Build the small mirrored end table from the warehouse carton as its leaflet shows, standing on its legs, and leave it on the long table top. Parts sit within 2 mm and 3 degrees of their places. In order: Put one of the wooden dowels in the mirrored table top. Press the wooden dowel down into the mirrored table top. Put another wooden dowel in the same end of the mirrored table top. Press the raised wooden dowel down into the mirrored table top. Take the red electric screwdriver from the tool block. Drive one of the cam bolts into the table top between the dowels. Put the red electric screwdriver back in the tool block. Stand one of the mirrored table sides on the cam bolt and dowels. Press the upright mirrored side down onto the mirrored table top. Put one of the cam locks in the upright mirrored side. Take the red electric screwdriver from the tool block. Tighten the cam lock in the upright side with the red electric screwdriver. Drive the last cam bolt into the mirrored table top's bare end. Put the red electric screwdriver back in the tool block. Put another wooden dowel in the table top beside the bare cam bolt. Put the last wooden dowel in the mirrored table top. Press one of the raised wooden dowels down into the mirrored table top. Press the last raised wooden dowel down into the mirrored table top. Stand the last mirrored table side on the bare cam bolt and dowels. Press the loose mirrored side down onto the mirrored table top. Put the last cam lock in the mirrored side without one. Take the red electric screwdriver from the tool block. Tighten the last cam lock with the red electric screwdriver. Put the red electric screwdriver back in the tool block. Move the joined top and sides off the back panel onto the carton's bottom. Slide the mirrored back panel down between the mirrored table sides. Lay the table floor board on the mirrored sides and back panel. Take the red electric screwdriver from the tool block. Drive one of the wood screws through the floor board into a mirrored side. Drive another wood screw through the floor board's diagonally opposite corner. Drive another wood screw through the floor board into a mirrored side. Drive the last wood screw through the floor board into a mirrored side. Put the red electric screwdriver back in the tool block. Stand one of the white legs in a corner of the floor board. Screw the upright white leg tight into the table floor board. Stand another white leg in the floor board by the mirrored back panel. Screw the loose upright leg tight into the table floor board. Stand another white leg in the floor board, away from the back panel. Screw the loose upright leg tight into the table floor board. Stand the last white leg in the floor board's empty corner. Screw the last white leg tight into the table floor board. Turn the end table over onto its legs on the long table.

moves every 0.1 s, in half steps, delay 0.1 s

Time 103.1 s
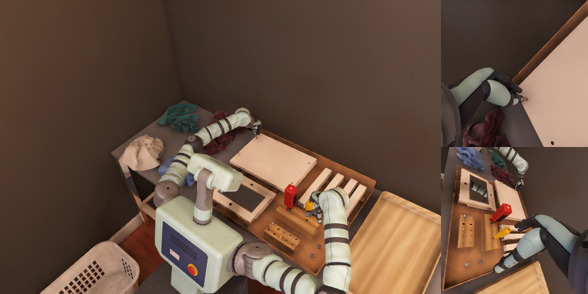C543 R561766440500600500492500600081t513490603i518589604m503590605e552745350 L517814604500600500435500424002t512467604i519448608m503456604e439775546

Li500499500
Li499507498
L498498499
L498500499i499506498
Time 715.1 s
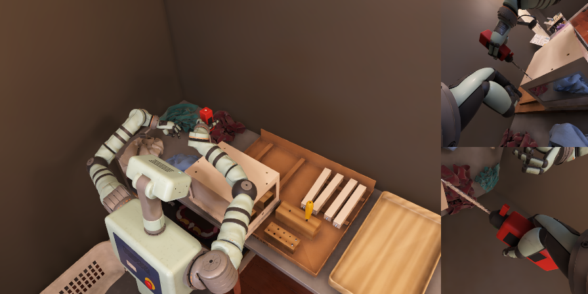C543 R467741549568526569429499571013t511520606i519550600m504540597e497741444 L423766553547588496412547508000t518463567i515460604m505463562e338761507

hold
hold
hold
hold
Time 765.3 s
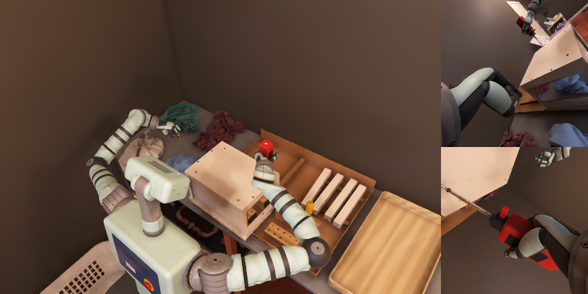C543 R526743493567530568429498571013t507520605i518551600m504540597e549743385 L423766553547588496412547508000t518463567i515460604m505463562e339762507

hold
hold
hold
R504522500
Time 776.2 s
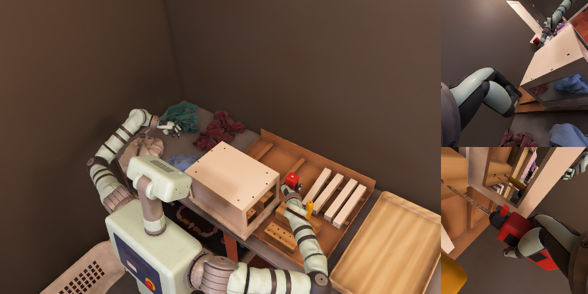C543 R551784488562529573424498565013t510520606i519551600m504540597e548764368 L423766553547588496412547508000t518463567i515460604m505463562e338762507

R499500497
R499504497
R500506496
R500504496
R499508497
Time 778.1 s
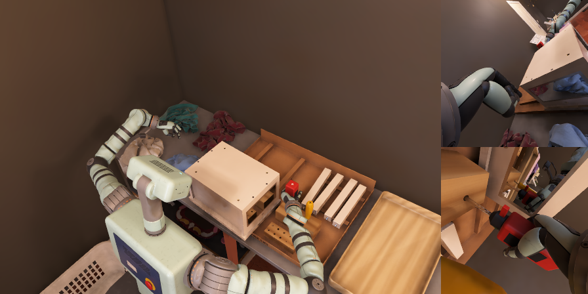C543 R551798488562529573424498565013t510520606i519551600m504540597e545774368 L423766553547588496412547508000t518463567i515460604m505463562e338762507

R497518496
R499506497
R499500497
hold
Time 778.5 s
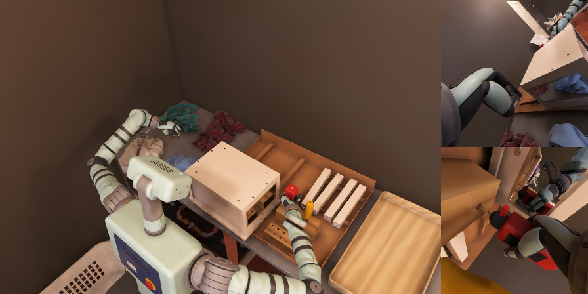C543 R551803488562529573424498565013t510520606i519551600m504540597e543778369 L423766553547588496412547508000t518463567i515460604m505463562e338762507

hold
hold
hold
R499498497t501511499i499488496m500493496
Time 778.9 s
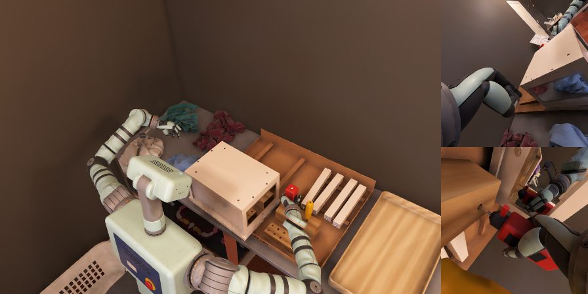C543 R551803488562529573424498565013t510520606i519551600m504540597e543778369 L423766553547588496412547508000t518463567i515460604m505463562e338762507

Rt501500500i500499500m500499500
R499496497t500499500i500501500m500501500
Rt500499500
Rt500499500i500499500m500500499
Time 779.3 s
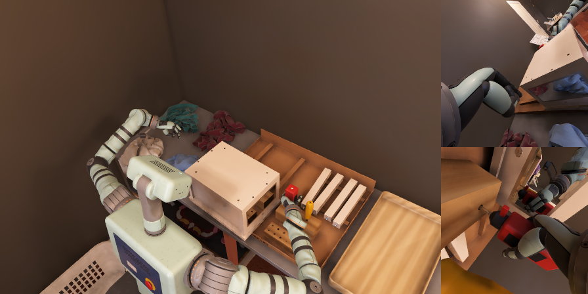C543 R551803488562529573424499565019t510517606i519554601m504543599e543778369 L423766553547588496412547508000t518463567i515460604m505463562e338762507

Rt500499499i500501500m500502499
Rt501494498i500511503m500515503
Rt502489498i499522504m500526505
R499496497500500500500t503484498i499531502m499532505
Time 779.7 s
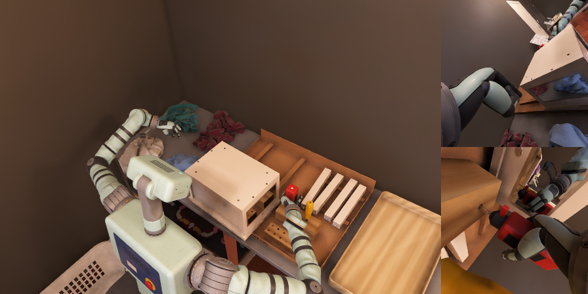C543 R551803488562529573424498565026t511515605i519558602m504548599e543778369 L423766553547588496412547508000t518463567i515460604m505463562e338762507

Rt502484500m499525503
Rt500491500i499511499m499513501
R499498497i499500500
Ri500496501
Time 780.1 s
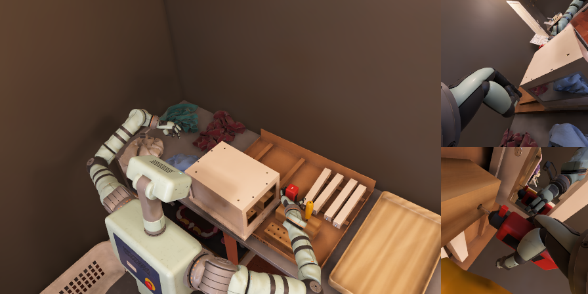C543 R551803488562529573424499565074t513497604i518588604m504580605e543777369 L423766553547588496412547508000t518463567i515460604m505463562e338762507

Rt500501500i500495500
Ri500496500
Ri500497500
hold
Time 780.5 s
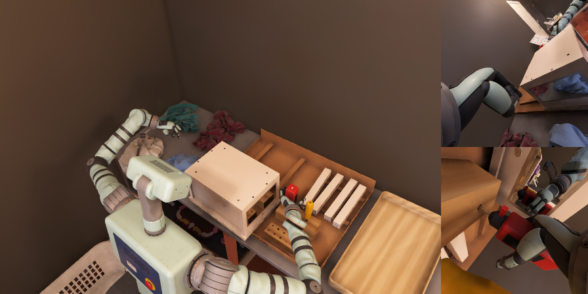C543 R551803488562529573424499565070t512498604i518582605m503580605e543778369 L423766553547588496412547508000t518463567i515460604m505463562e338762507

R498496495 L504494496501502503500
R494494490 L514486494504508511500
R487488482 L529476492506518523500
R480480472 L544466488510526534500
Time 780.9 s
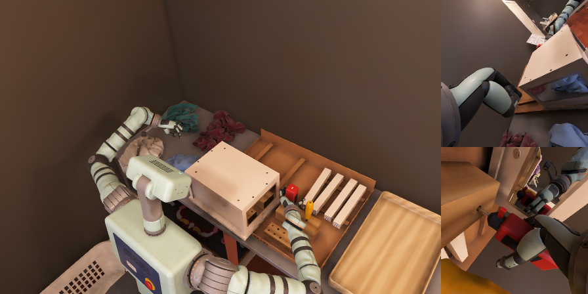C543 R550802486562529573424499565070t512498604i518581605m503580605e543778368 L425765552541591495410541513000t518463567i515460604m505463562e340760508

R474470463 L552460486514530540500
R468456457 L552458486514532543500
R473458464499500502500 L540462486512526535500
R487476482
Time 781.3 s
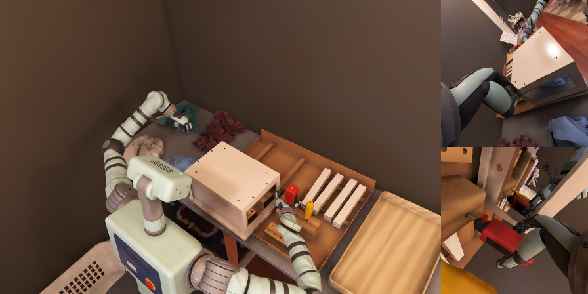C543 R544795479562529573424499565070t512498604i518581605m503580605e543776361 L435758550511599497408511537000t518463567i515460604m505463562e357748519

L502492496
hold
hold
hold
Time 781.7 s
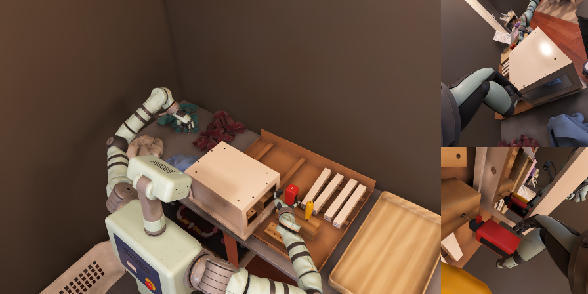C543 R543794478562530573424498565070t512498604i518581605m503580605e544774359 L436756550507600498408507539000t518463567i515460604m505463562e362745520

hold
R502498496 L502496496
hold
hold
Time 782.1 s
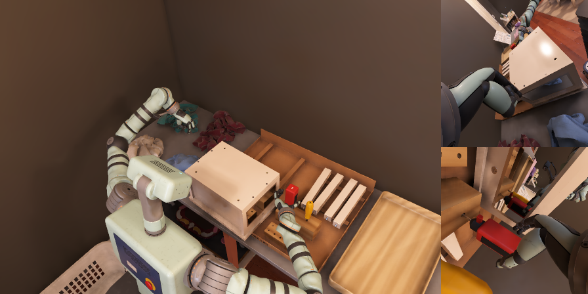C543 R544794478562530573424498565070t512498604i518581605m503580605e544774359 L436756550507600498408507539000t518463567i515460604m505463562e362745520

hold
R495468471494504508500t500507500i500494500m500494500 L507490495503506508500
R491438442486508515500t500512500i500489500m500488500 L515484492504510515500
R505424431477512524500t500505500i500496500m500496500 L512486493504508511500
R525420436469516531500t501516500i500491500m500495500
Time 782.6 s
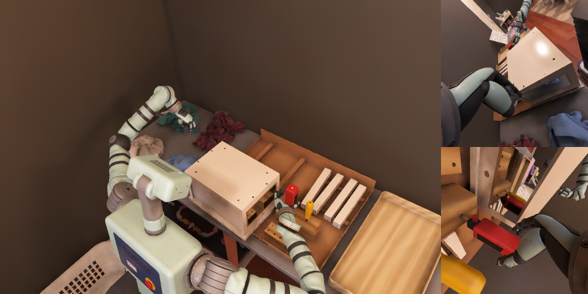C543 R543788472562537569426498568059t512504604i518576605m503575605e545766354 L438755550502600499410502543000t518463567i515460604m505463562e366743521

R544418448464520536500t500502500i500498500
R560414460463522538500t500502500i500496500m500496500
R571414473464522536500t501517497i500488499m500492499
R576418486467520535500t500499500i500499500m500498500
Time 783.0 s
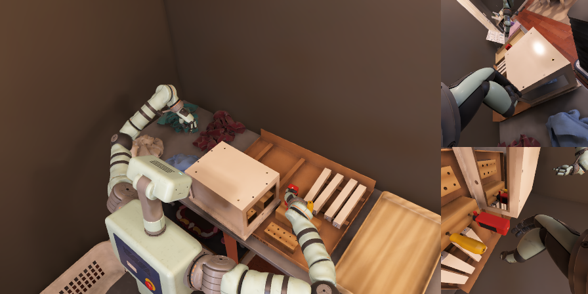C543 R552772460558567547438499578047t513511604i518570605m503570605e546736349 L438754549500600500410500544000t518463567i515460604m505463562e368742522

R578426501470516534500
R575436510475514528500
R555454514482510518500i500502500
R534470512490506511500
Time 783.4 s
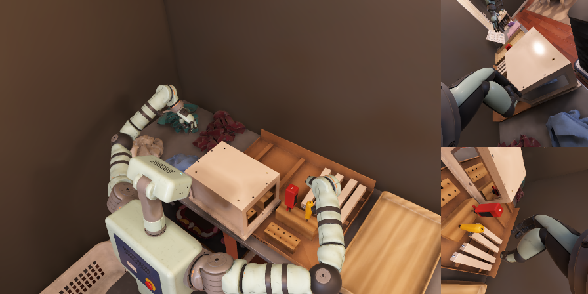C543 R570756459542588522448503586044t513511604i518568605m503568605e548730363 L439755549500600500410500544000t518463567i515460604m505463562e368742522

R515482505496504504500
hold
hold
R501498498
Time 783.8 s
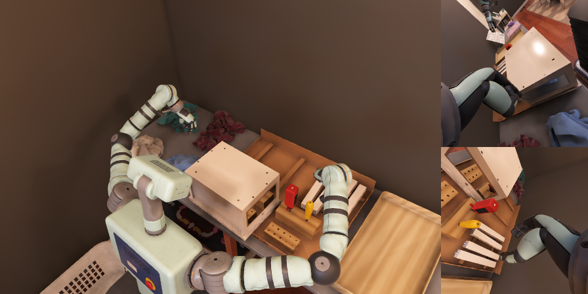C543 R573754460539590518450505586046t513510605i518569605m503568605e548730366 L438754549500600500410500544000t518463567i515460604m505463562e367742522

R501498498
hold
hold
hold
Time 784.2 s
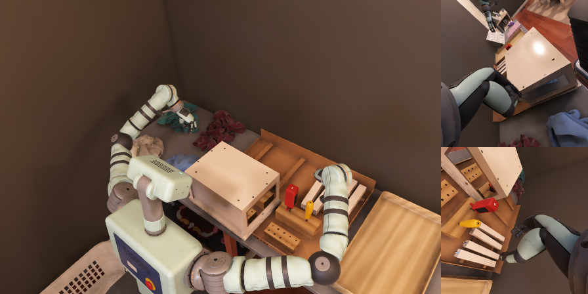C543 R573754460539590518450505587046t513510605i518569605m503568605e548730366 L438755549500600500410500544000t518463567i515460604m505463562e368742522

hold
hold
hold
L496498498
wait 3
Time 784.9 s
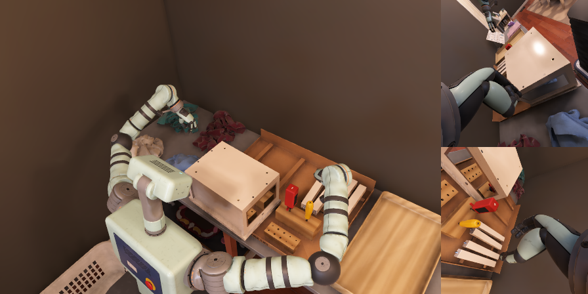C543 R573754460539590518450505587046t513510605i518569605m503568605e548730366 L438755549500600500410500544000t518463567i515460604m505463562e367742522

B501497504
B505490515
B510479531
B515469545
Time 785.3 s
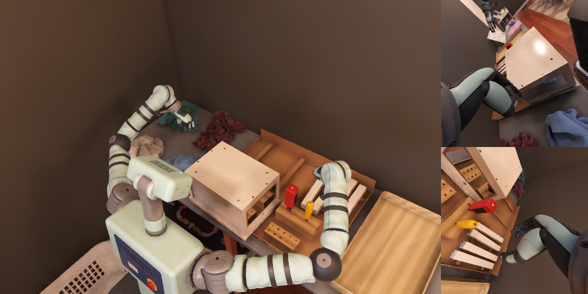C543 R573753464539590519447505585046t513510605i518569605m503568605e551730368 L435755549501600500409501541000t518463567i515460604m505463562e367742520

L512496495 B519462557
B522457564
B524455567
B523456567
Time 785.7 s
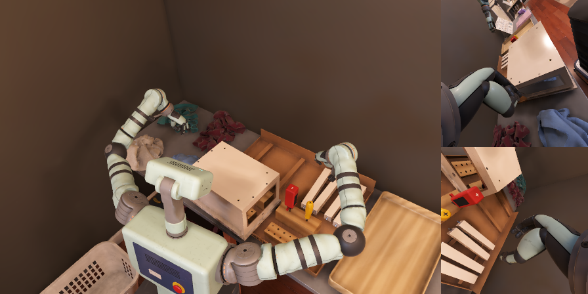C543 R579754490534590527431504572046t513510605i518569605m503568605e577730394 L427754546500600500402500522000t518463567i515460604m505463562e364742502

B521460561
B517466551
B513474538
B507485523
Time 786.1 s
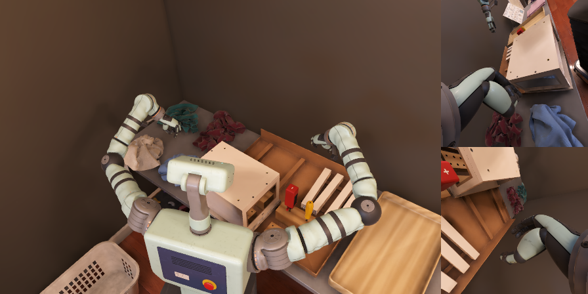C543 R579754510529590531421504561046t513510605i518569605m503568605e589730412 L421755542500600500400500507000t518463567i515460604m505463562e364742491

hold
hold
hold
hold
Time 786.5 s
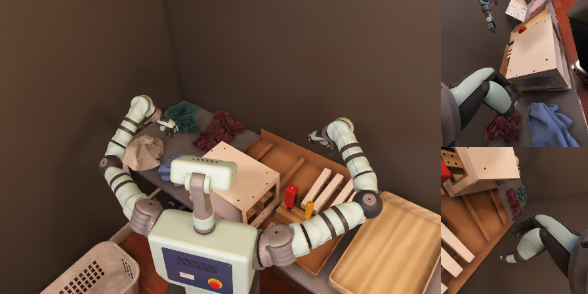C543 R577753513529590532420505559046t513510605i518569605m503568605e593730417 L418754541500600500400500505000t518463567i515460604m505463562e364742487

hold
hold
hold
hold
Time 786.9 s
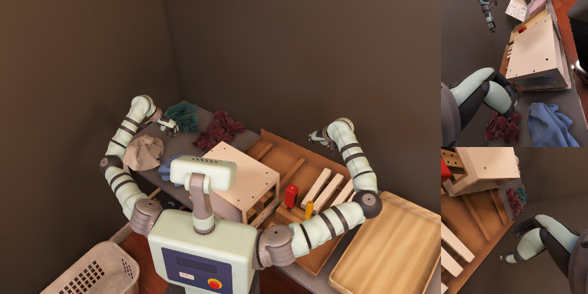C543 R578754514529590532420505559046t513510605i518569605m503568605e593730417 L419755542500600500400500505000t518463567i515460604m505463562e365742488

hold
hold
R501502498 L501502498
R502516501e502536514 L502516501e502514505
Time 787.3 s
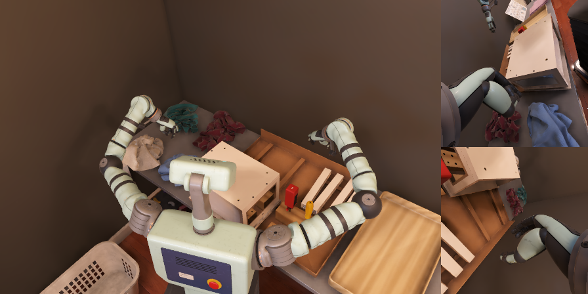C543 R578754513529590532420505559046t513510605i518569605m503568605e593730417 L418755541500600500400500505000t518463567i515460604m505463562e364742488

R500534500e506566519 L502532501e500530509
R501550503497500501500e509574518 L502546501497500501500e496542509
R501552503e508574515 L500550500e494546508
R498544499e509570513 L498546499e494548508
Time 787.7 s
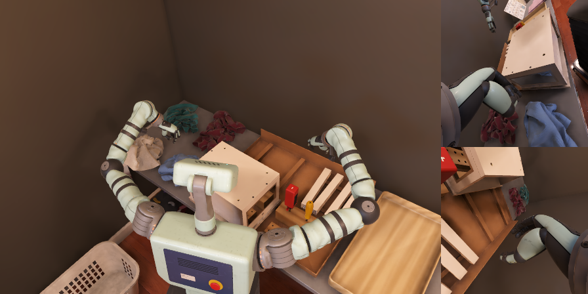C543 R578763514528591531420505559046t513510605i518569605m503568605e594741420 L419764542500600499400500505000t518463567i515460604m505463562e364748488

R498534495e509562509 L497536496e494544508
R499526493503500499500e508558511 L497526492e494540508
R499512493e507548512 L497512492503500499500e496530507
R499496493e502526510 L499498493
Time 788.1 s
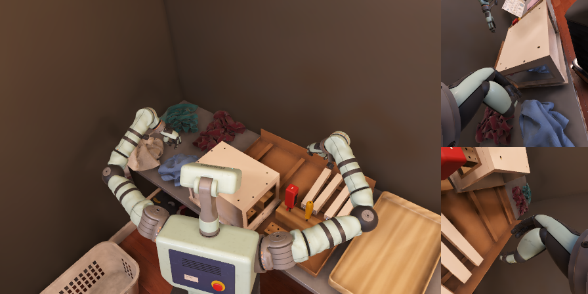C543 R578772514529590532420505559046t513510605i518569605m503568605e596755421 L418772542500600499400500505000t518463567i515460604m505463562e361758489

hold
hold
hold
hold
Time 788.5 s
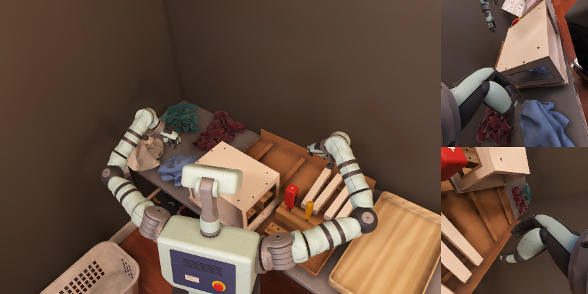C543 R578770513529590532420505559046t513510605i518569605m503568605e597758422 L418771541500600500400500505000t518463567i515460604m505463562e360758489

hold
hold
hold
hold
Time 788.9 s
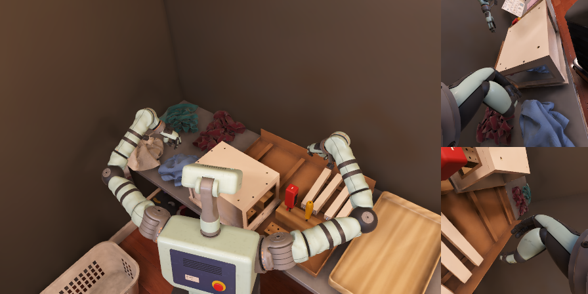C543 R578771514529590532420505559046t513510605i518569605m503568605e597758422 L419772541500600500400500505000t518463567i515460604m505463562e361759489

hold
R504510504503500499500
R510524512504500496500
R518544522508500493500
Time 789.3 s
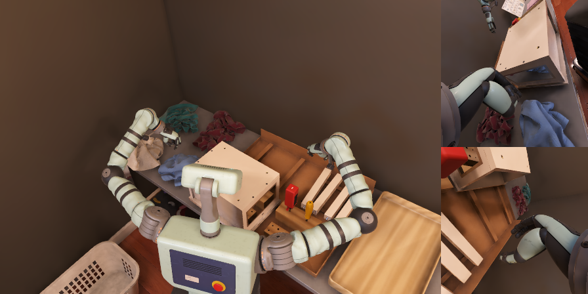C543 R579773514529590533420505559046t513510605i518569605m503568605e597759422 L418772541500600500400500505000t518463567i515460604m505463562e361759489

R524560532511498492500
R529572537513498491500
R531578540514500489500
R531580540514500489500
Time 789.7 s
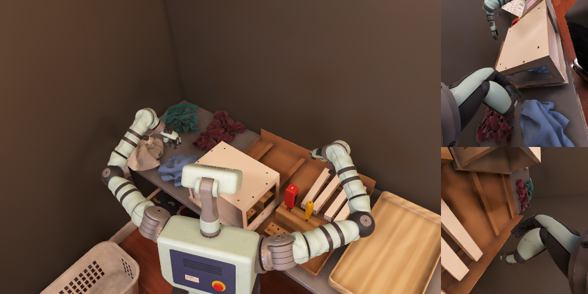C543 R584787522534585540419505559046t513510605i518569605m503568605e597767423 L418772541500600500400500505000t518463567i515460604m505463562e361759489

R532580538515500487500
R534578539515500487500
R532576538514498489500
R526570533512500493500
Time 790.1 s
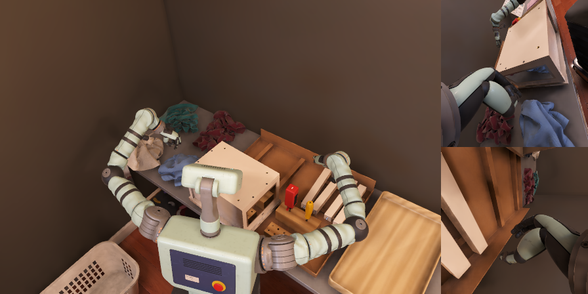C543 R592805532541577549419505559046t513510605i518569605m503568605e594778426 L418772541500600500400500505000t518463567i515460604m505463562e361759489

R522562529510500494500
R517550520
R512540512
R507526508
